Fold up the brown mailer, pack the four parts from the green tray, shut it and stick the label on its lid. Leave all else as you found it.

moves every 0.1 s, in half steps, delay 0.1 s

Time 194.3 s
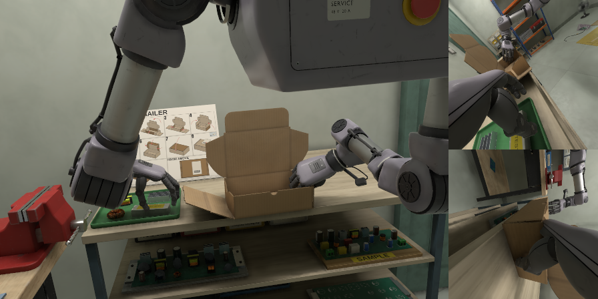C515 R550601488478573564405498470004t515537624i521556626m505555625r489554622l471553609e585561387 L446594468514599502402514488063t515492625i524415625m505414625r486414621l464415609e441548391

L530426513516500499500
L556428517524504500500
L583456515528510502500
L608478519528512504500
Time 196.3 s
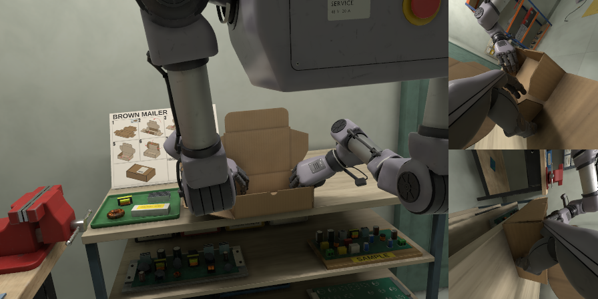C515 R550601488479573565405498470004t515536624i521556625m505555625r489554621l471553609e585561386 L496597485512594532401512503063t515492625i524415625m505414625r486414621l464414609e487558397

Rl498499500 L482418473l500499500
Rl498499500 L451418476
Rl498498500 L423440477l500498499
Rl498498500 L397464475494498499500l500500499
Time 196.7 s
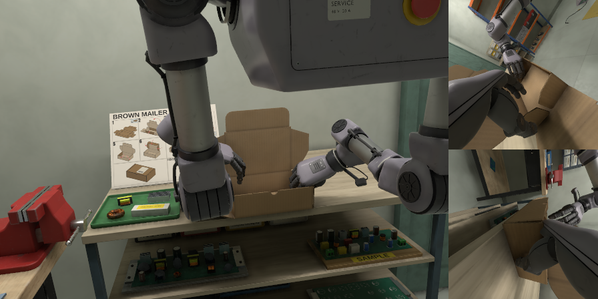C515 R550601488478573565405498470004t515537624i521556626m505556625r489554621l471553609e585561387 L492583480512594533401512502063t515492625i524415625m505414625r486414621l464414610e483559393

Rl498498499 L387480474488496498500
Rl498498499 L387496474481492495500l500501500
Rl498498499 L393506475475490494500
Rl498499500 L394518477471488493500
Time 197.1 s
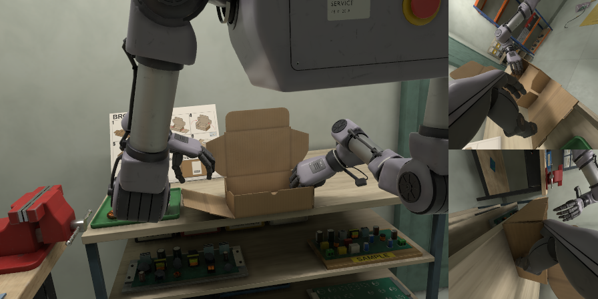C515 R550601488478573565405498470004t515537624i521556625m505556625r489554621l471553609e585561387 L469578474512596525401513498063t515492625i524415625m505414625r486414621l464414609e454555389

Rl498500500 L400530478472488496500
Rl498499500 L430544481480492499500
Rl498499500 L466554484486498500500
Rt503522491l498499500 L488558486490500500500
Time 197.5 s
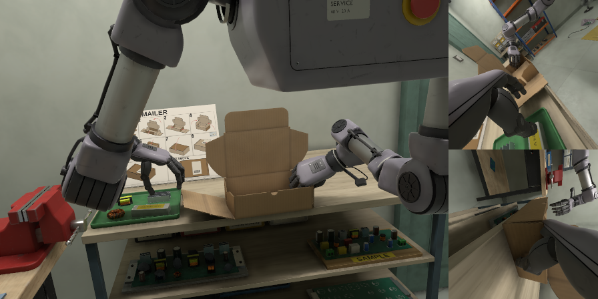C515 R550601488478573565405498470004t515537624i521556625m505556625r489554621l471554609e585561387 L450584470514599509402515488063t515492625i524415625m505414625r486414621l464414609e438547388

Rl498498500 L490554486489500502500
Rl498498499 L491534491
Rm500498499l498498499
Rl498498499
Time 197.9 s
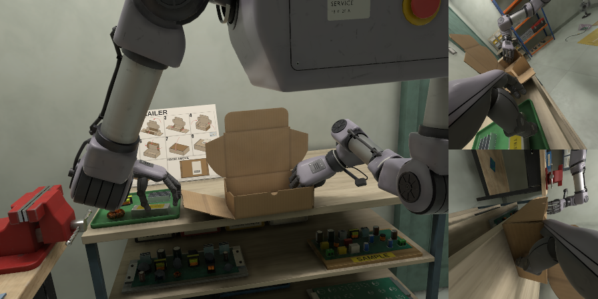C515 R550601488478573565405498470004t515537624i521556625m505556625r489554621l471553609e585561387 L447594467514599502402514487063t515492625i524415625m505414625r486414621l464414609e441548390

Rl498500500
Rt503526488i499486494m500496498r500495498l498500500 L501504496
Rt505535482i498481491m500493497r500494497l498499500 L497516493499500506500
Rt505536481i498480491l498499500 L494528489498498510500
Rt505537480i498479490m500493497l498498500 L496526489498498510500
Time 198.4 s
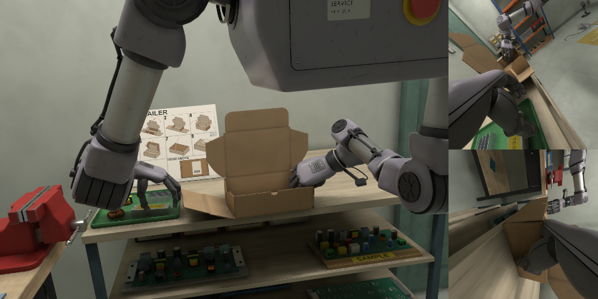C515 R550601488478573565405498470003t515537624i521556625m505556625r489554621l470554609e585561387 L447595467512599502402512487063t515492625i524415625m505414625r486414621l464414609e442549390

Rl498498500 L501514494499498506500
Rt506536481l498498499 L514500500500500498500
Rl498498499 L526492502502500486500
Rl498498499 L536474504504500474500
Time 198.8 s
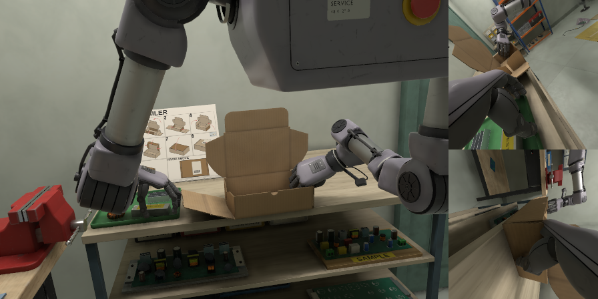C515 R550601488478573564405498470003t514537624i521556625m505556625r489554621l471554609e585561387 L447598466508600501401508486063t515493625i524415625m505414625r486414621l464414609e444550389

Rl497499500 L544456505506500464500
Rl497499500 L556452507504500462500
Rl497499500 L561456510504500464500
Rl497499500 L567462511505500468500m500499500
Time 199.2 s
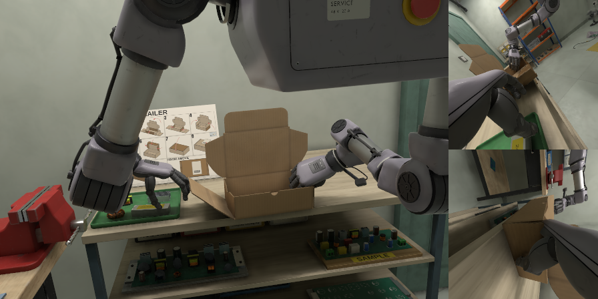C515 R550601488478573565405498470003t515537624i521556625m505555625r489554621l470554609e585561386 L456591468530595504406530487063t515492625i524415625m505415625r486414621l464414609e441549389

Rl497499500 L569470511504500474500
L565480510501500478500
L555486511503500480500m500499500
L533492507502500488500
